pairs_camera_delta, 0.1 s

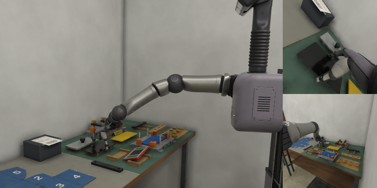R -199 250 1231, -5 99 15, -86 -11 50, 69, tips 13 -3 105, 19 80 107, 5 77 105, -8 35 47. Base. Camera 1307, 2 -99 -15

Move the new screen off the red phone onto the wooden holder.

position x=+1 y=+3 z=+0 rotation rx=-0.7 ry=-0.3 rz=+0.8 grip=-15 thumb thumb_x=-1 thumb_y=+8 thumb_z=+1 index index_x=+0 index_y=+2 index_z=-1 middle middle_x=+0 middle_y=-6 middle_z=+0 ring ring_x=+0 ring_y=+0 ring_z=+0 | base forward=+0 left=+0 turn_left=+0.0
